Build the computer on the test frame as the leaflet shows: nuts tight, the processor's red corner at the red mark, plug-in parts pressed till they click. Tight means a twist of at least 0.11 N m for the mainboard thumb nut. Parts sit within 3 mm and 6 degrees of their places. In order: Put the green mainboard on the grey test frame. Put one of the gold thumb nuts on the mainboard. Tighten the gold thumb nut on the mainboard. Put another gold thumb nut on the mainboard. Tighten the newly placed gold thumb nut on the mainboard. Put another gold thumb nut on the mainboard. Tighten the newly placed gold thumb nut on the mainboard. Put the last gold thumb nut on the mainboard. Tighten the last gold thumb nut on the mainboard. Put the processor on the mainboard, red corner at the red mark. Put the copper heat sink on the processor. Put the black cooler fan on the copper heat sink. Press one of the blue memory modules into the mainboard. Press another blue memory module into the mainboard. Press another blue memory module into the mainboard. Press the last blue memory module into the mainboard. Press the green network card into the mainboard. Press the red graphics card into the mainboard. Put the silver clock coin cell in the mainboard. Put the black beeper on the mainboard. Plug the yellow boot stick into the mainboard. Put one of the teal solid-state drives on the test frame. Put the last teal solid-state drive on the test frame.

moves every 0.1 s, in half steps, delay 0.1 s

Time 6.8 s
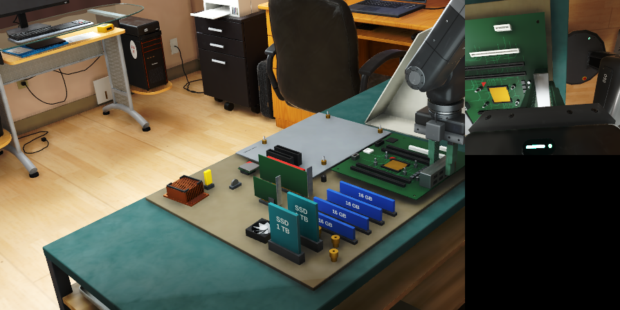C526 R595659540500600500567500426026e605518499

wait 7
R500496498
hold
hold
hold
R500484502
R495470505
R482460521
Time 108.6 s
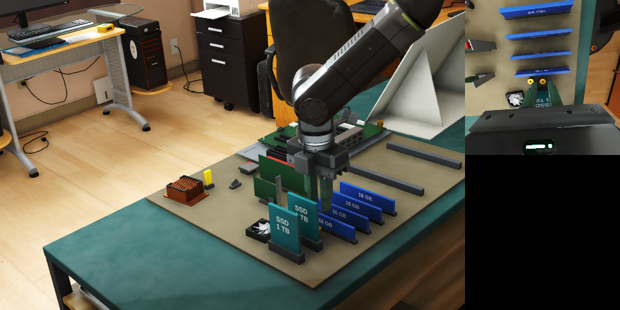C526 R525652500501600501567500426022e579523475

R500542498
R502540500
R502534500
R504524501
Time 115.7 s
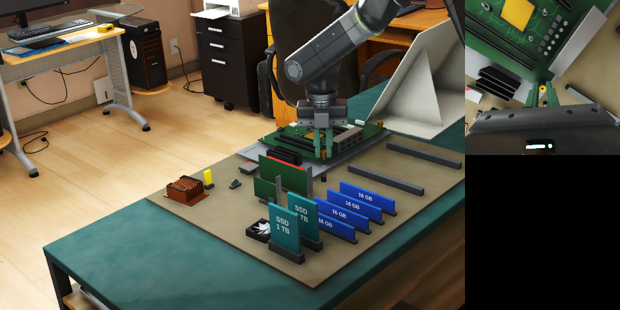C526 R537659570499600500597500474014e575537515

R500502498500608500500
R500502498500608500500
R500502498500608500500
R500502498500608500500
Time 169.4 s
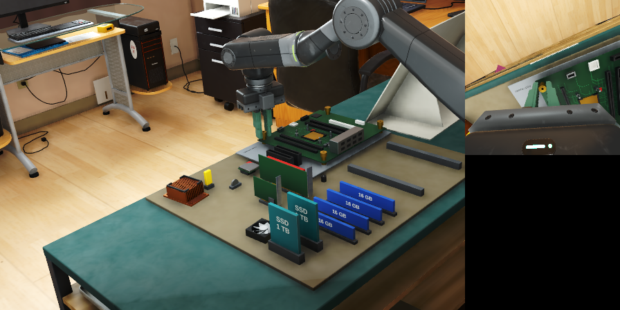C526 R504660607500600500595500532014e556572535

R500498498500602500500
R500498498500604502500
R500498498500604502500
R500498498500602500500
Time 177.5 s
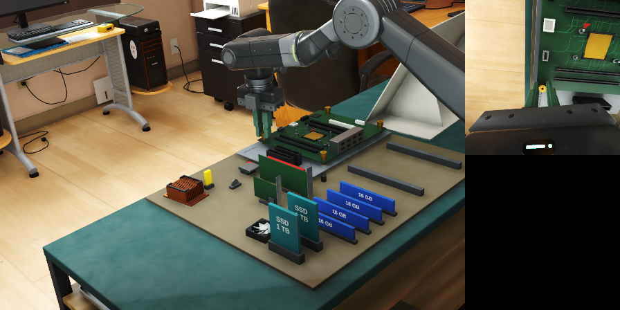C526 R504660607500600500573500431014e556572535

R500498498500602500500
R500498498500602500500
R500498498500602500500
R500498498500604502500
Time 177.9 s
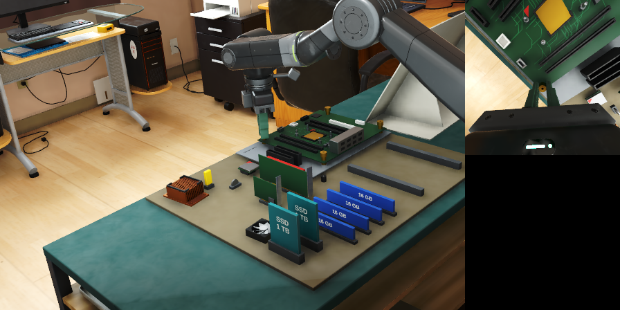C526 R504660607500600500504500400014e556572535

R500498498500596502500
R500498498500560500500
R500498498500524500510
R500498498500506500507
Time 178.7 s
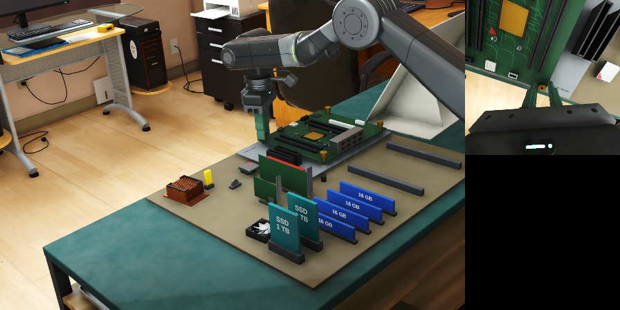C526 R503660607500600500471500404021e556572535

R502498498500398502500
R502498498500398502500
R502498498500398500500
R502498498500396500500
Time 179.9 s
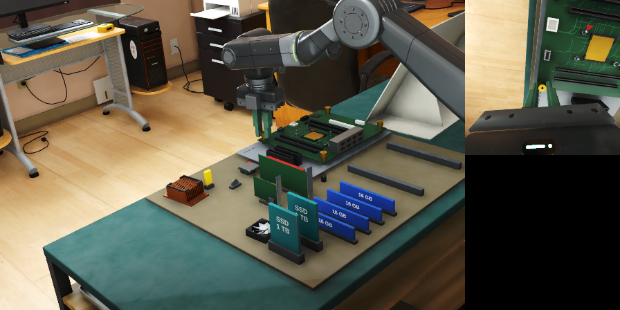C526 R503660606500600500579500439015e556572535

R502498498500558500500
R502498498500536500500
hold
hold
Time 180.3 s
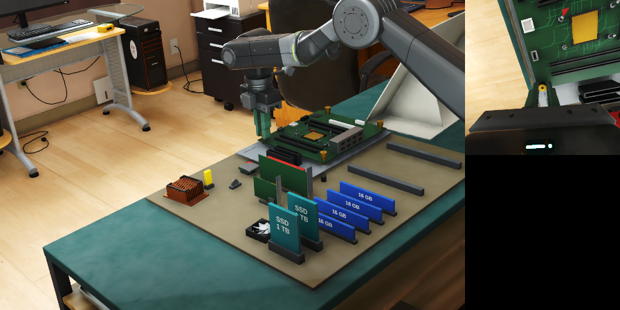C526 R503660607500600500556500417015e556572535

R502498498500530500500
R502498498500558500500
R502498498500568500500
R502498498500564500500
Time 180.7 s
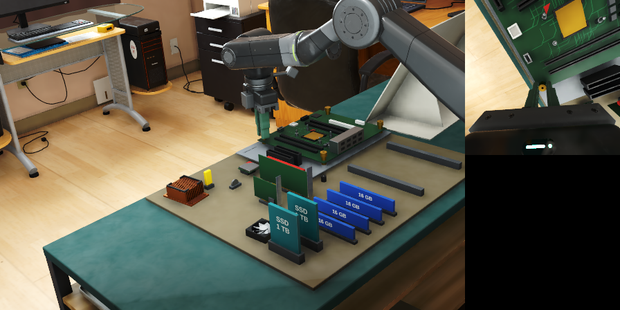C526 R503660607500600500531500405014e556572535

R502498498500540500500
hold
hold
R502498498500530500500
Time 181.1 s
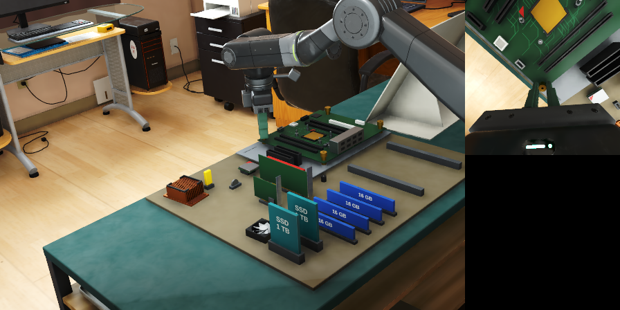C526 R503660607500600500507500400014e556572535

R502498498500560500500
R502498498500570500500
R500498498500564500500
R500498498500540500500
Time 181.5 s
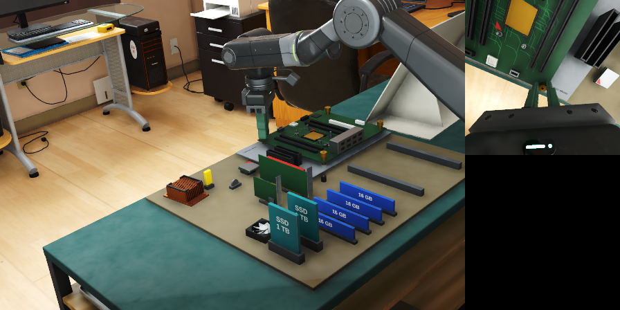C526 R504660607500600500466500406015e556572535

hold
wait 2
R503498496500500500510
R503498496500500500508
hold
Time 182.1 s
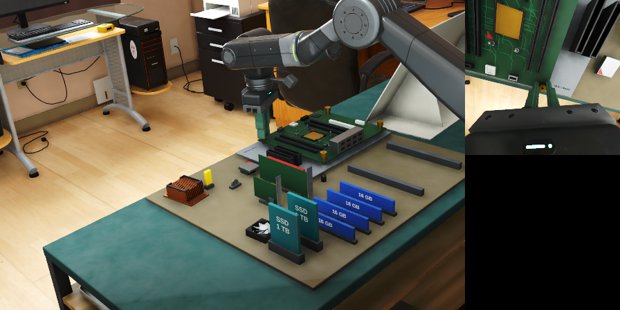C526 R504660607500600500456500410014e556572535

hold
R500498500
hold
hold
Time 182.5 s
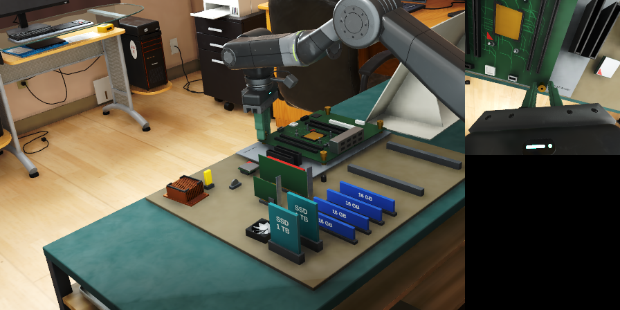C526 R503660606500600500456500410022e556572535

hold
R502484498
R501468496
R498456487
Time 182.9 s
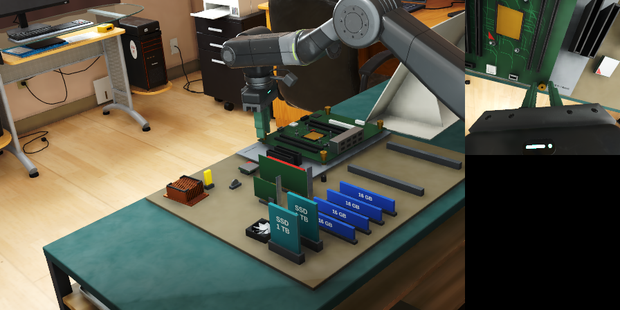C526 R503658607500600500456500410022e556572535

R496454477500496500533
R496468475500484500500
R496486479500470500500
R494498477500462500500
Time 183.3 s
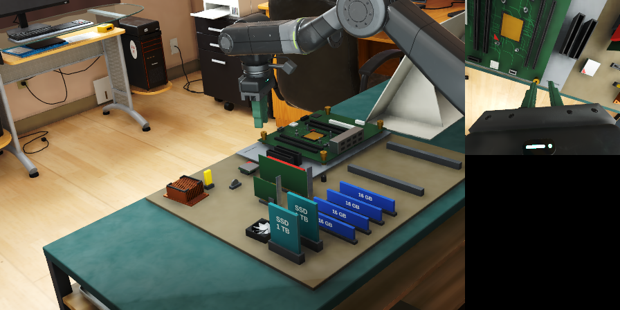C526 R502650602500600500463500407035e557566532

R491498470500462500500
R492500464500462500500
R492502462500462500500
R490502462500462500500
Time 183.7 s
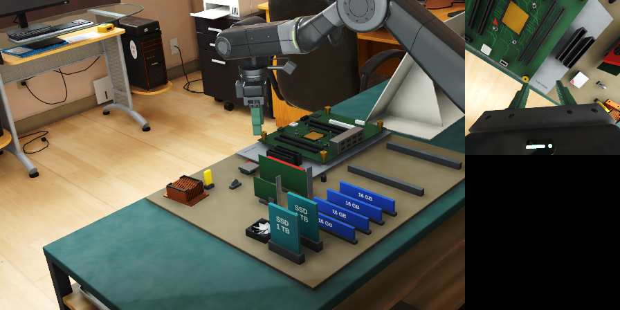C526 R500650596500600500492500400055e556563528

R488502461500462500500
R490504462500462500500
R490502462500462500500
R490502462500464500500
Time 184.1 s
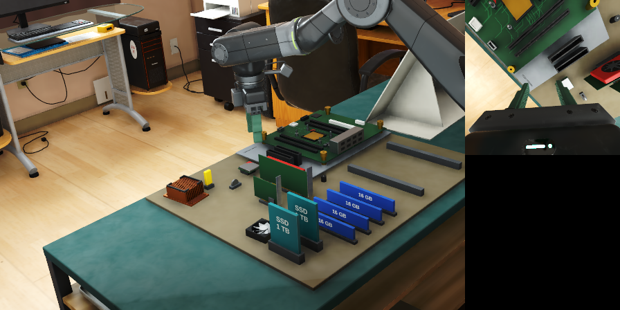C526 R498651587500600500522500402055e556559523

R490504462500464500500
R490504462500462500500
R492502466500462500500
R495502471498462500500
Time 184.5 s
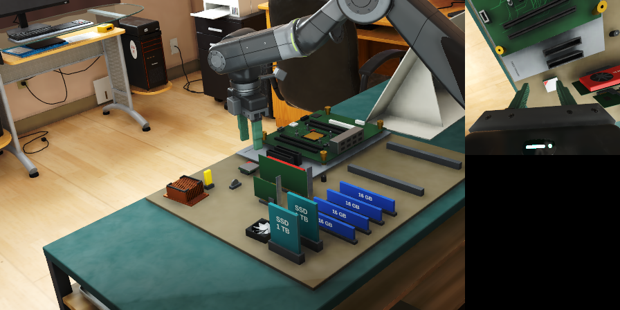C526 R495652579500600501549500413055e555556519

R496506477498464500500
R496516479500474500500
R494524477500486500500
R497528481500494500500
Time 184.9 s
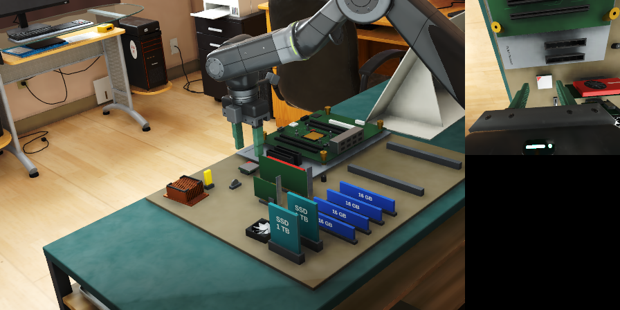C526 R494655574500600500567500426055e554555516

R500528490
R501518496
hold
hold
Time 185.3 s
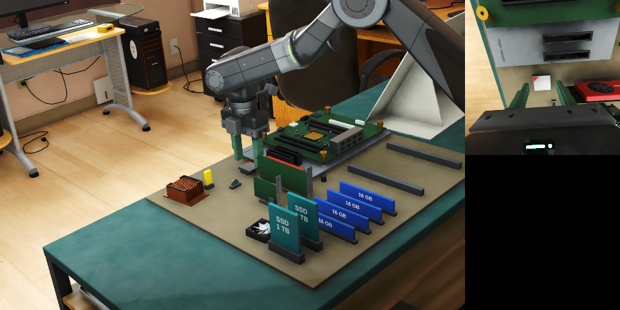C526 R493660572501600500569500427055e552557516

hold
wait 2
R504498503
hold
hold
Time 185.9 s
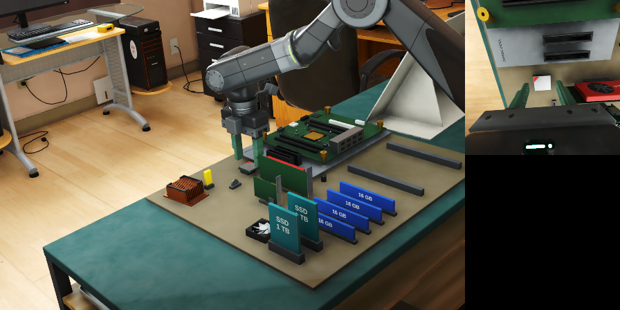C526 R493660573500600500568500427055e552557516

hold
R502508498500502502500
R502518498500504502500
R502516500
R502508500
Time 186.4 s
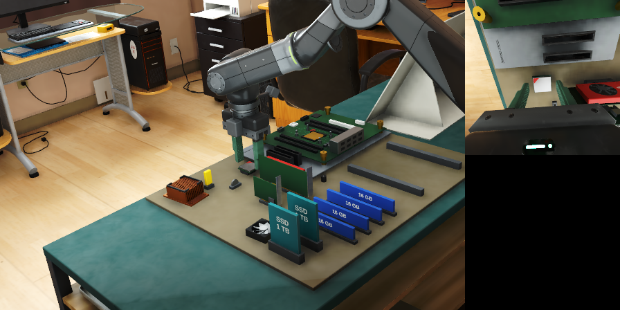C526 R493662573500600500567500426055e552558516

R502502498
R502500498
hold
R502498500500500500460
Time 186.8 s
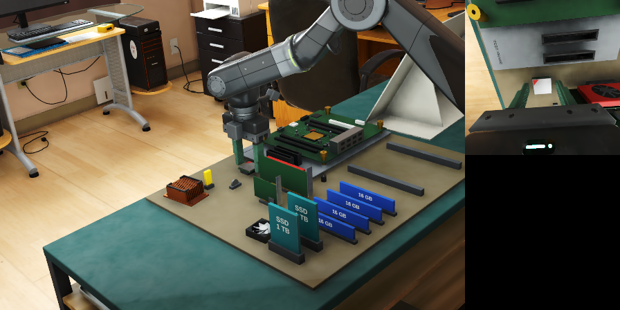C526 R493663573500600500567500426055e551558517

R502498498500500500460
R502498498500500500460
R502498498500500500460
R502500500
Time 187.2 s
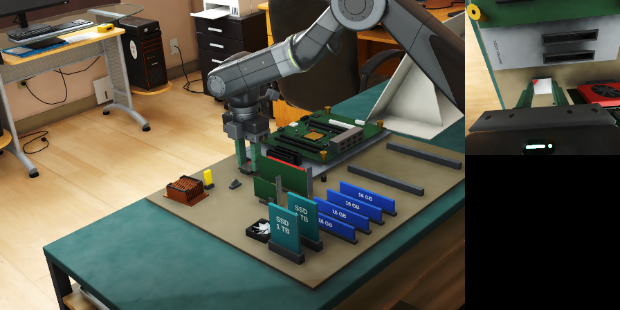C526 R493663572500600500567500426037e551558517

hold
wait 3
R502488498
R504472501
R511454506
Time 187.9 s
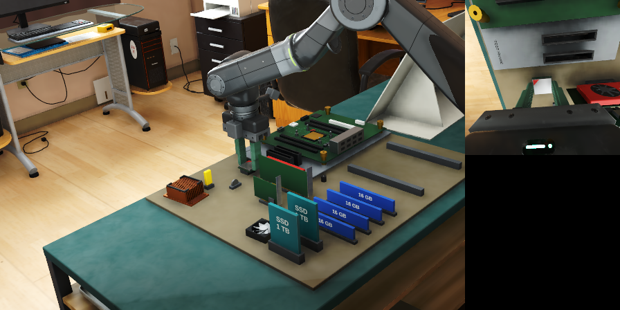C526 R493662573500600500567500426037e552558517

R522446516
R543458532
R565476546
R580488556
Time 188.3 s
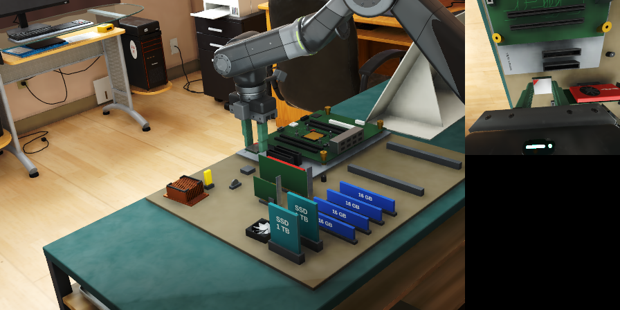C526 R500653578500600500567500426037e556553517

R583492559
R583494559
R581496559
R581496559
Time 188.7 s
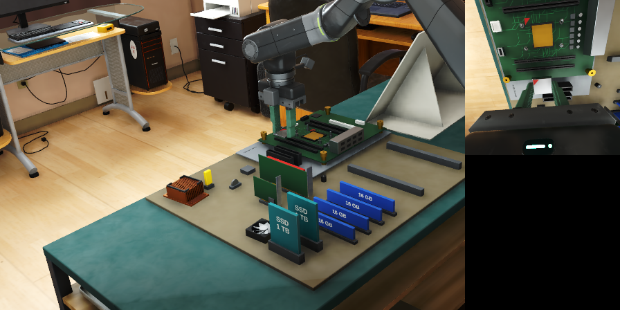C526 R518652591500600500567500426037e565550524

R580498556
R565510546
R545524532
R525530519
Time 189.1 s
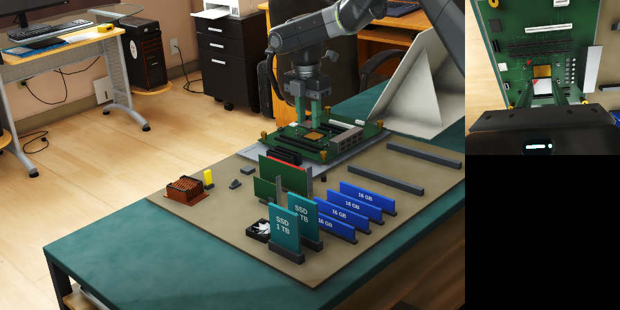C526 R533653602500600500567500426037e573549531

R509526506
R502514498
R500502498
hold
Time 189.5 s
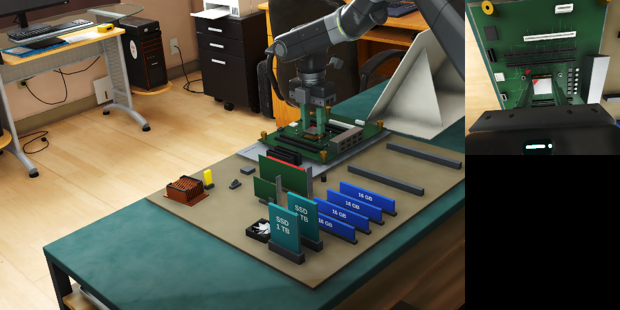C526 R535658604500600500567500426037e573552534

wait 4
R499498496
hold
R500498498
hold
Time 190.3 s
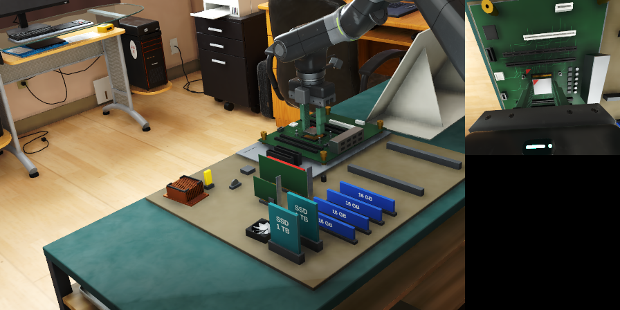C526 R535658604500600500567500426037e573552533

hold
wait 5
R502504498
R502510498
R502514498
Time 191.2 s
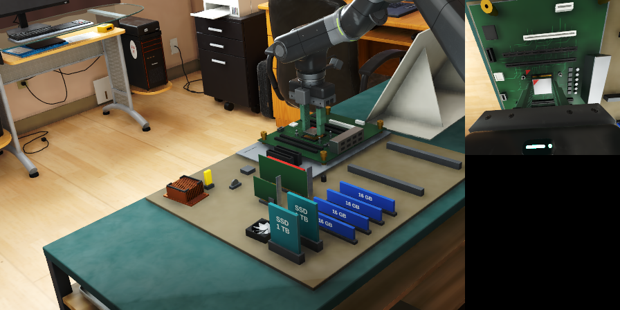C526 R535659604500600500567500426037e573552534

R500512498
hold
hold
R502502498500500500510
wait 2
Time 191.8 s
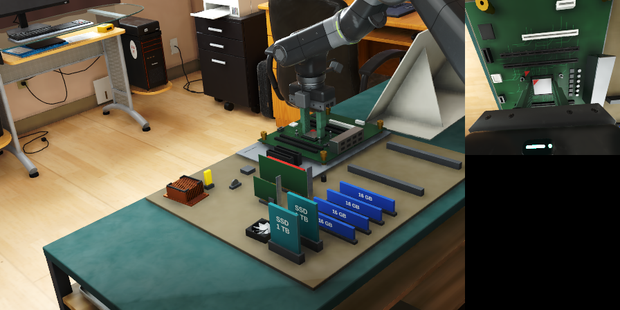C526 R535661604500600500567500426037e572553534

hold
hold
hold
hold
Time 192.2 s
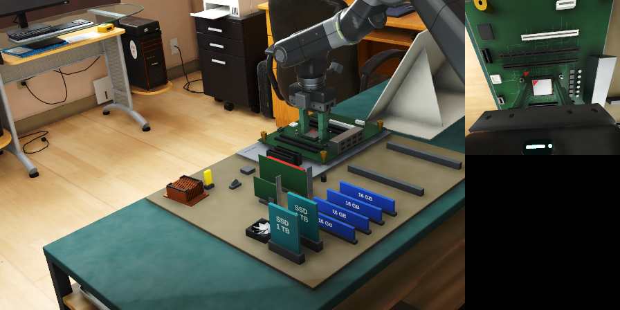C526 R535661604500600500567500426047e572553534

hold
R500484498
R497470495
R482458485
R464454473500498500525
R440466459500496500500
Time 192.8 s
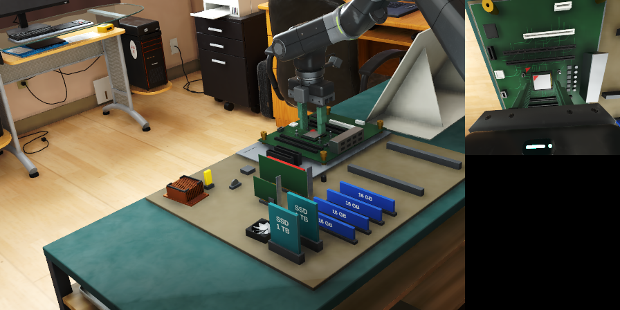C526 R533656603500600500567500426047e572551532

R424486446500496500500
R415494439500496500500
R414494436500496500500
R414494436500496500500
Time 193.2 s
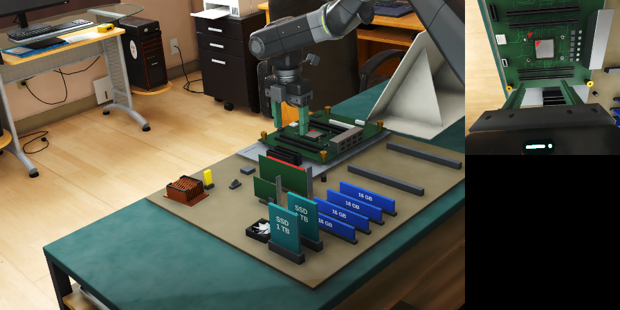C526 R518651592500600500569500428072e566550525

R413496438500496500500
R413494438500496502500
R415494439500496502500
R415496439500496500500
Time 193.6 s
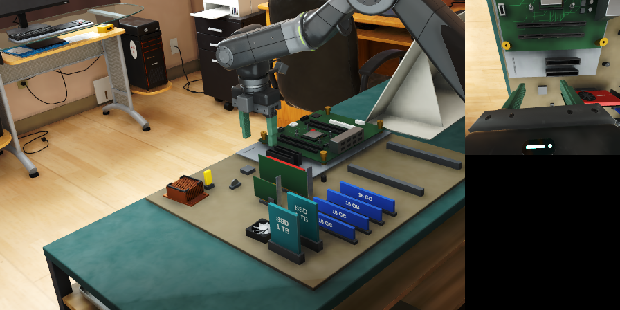C526 R498650578500600500571500430072e557553518

R413496438500496500500
R415494439500496502500
R415494441500496502500
R415496441500494502500
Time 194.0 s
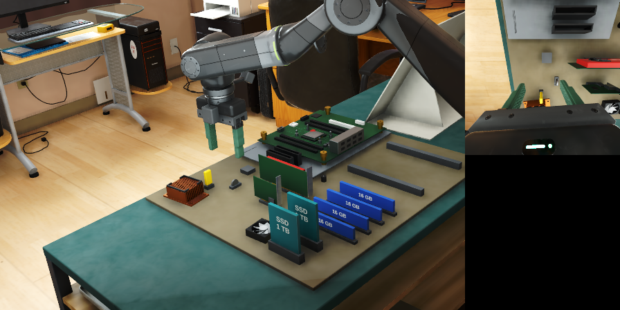C526 R479649565500600500574500432072e547559510

R417498441
R432508450500496500500
R450522463
R473528479
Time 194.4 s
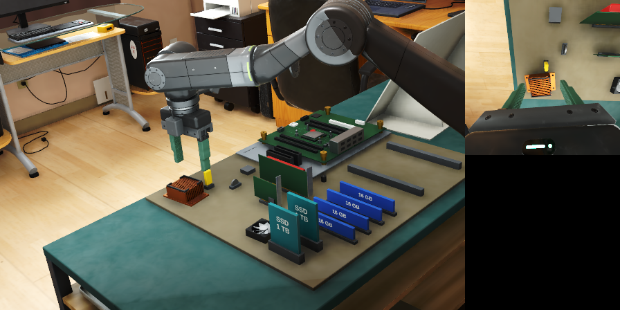C526 R461650552500600500576500435072e537570504

R491526492
R500514498
hold
hold
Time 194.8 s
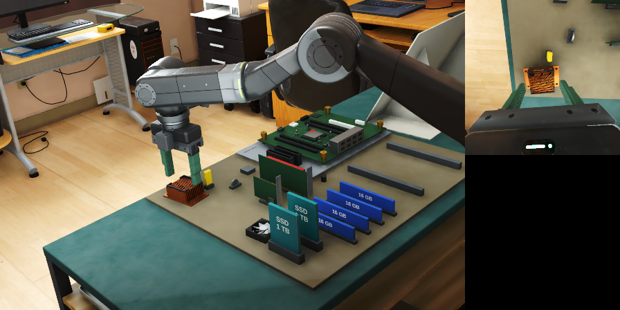C526 R457656549501600500576500435072e534575503

R504498501
hold
R504498501
R506498501
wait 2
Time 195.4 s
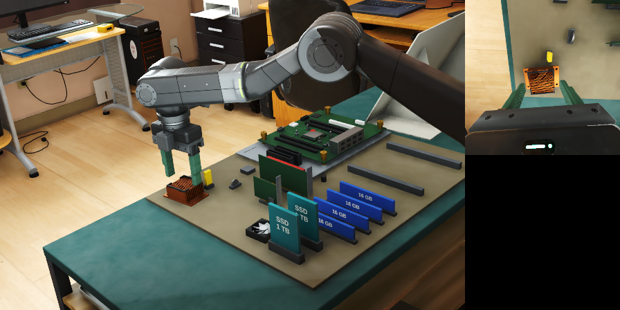C526 R457656550500600500576500435072e534575503

hold
R502512500
R502526502
R502536502
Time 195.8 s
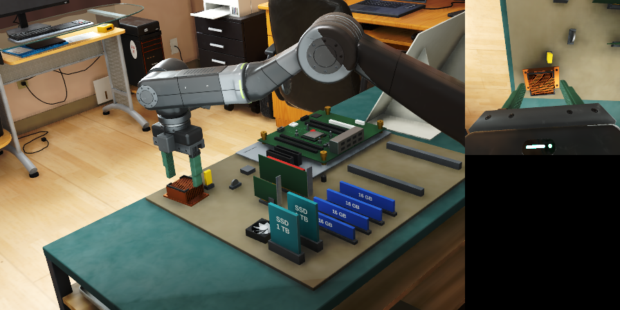C526 R457658550500600500576500435072e534575503

R502538500
R502528500
R502512500
hold
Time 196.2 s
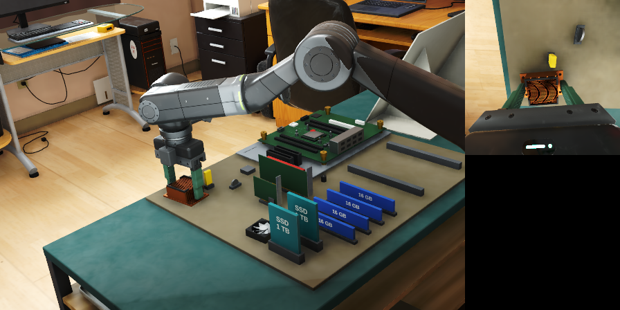C526 R457665550500600500576500435072e533579504

hold
R502498498500500500460
R502498498500500500460
R504498501500500502460
hold
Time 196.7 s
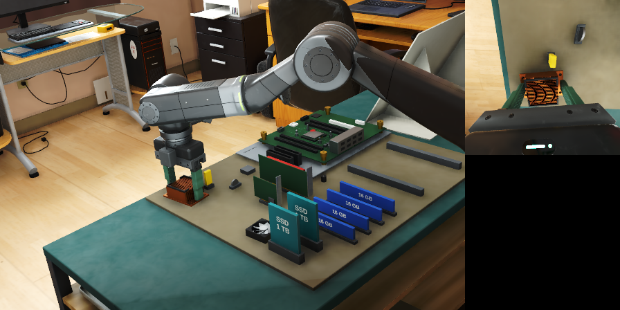C526 R457665550500600500576500435068e533579504

R504496501500500500460
R502498500500500500490
R502496500500500500490
R502496500500500500490
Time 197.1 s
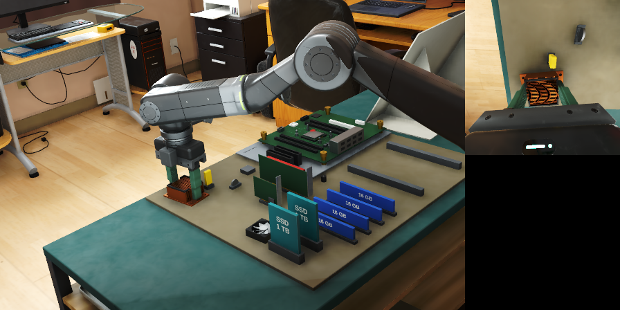C526 R457665550500600500576500435058e533579504

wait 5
R502496498
hold
R502494498
hold
hold
hold
R502484498
R502468498
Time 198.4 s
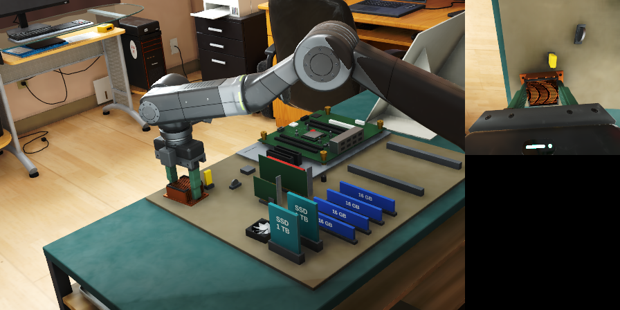C526 R457665550500600500576500435058e533579504

R504444501
R508428503
R526436515500502500500
R546456528
